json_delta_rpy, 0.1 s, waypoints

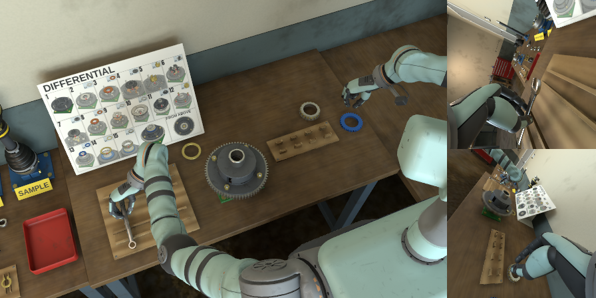R 473 -229 203, 0 0 -100, 58 82 0, 0, tips 12 30 105, 13 48 106, 5 37 63. L 469 458 53, -35 14 -92, -4 -99 -13, 8, tips 14 -30 104, 18 -52 106, 4 -49 104. Base. Camera -87 366 1180, 49 -18 -85, -37 -93 -1

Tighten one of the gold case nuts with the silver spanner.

{"right": {"position": {"x": -0.3, "y": -0.5, "z": 0.0}, "rotation": {"roll": -0.3, "pitch": -0.2, "yaw": -0.2}, "grip": 0.01, "thumb": {"thumb_x": 0.4, "thumb_y": 0.5, "thumb_z": -0.4}, "index": {"index_x": 0.4, "index_y": -1.1, "index_z": -0.1}, "middle": {"middle_x": -0.1, "middle_y": 0.2, "middle_z": -0.3}}, "left": {"position": {"x": 0.1, "y": 0.0, "z": 0.2}, "rotation": {"roll": 0.0, "pitch": 0.0, "yaw": -0.1}, "grip": 0.00, "thumb": {"thumb_x": 1.0, "thumb_y": -6.6, "thumb_z": -1.7}, "index": {"index_x": -0.6, "index_y": 6.6, "index_z": -1.9}, "middle": {"middle_x": -0.9, "middle_y": 0.1, "middle_z": -0.3}}, "base": {"forward": 0.0, "left": 0.3, "turn_left": 0.0}}
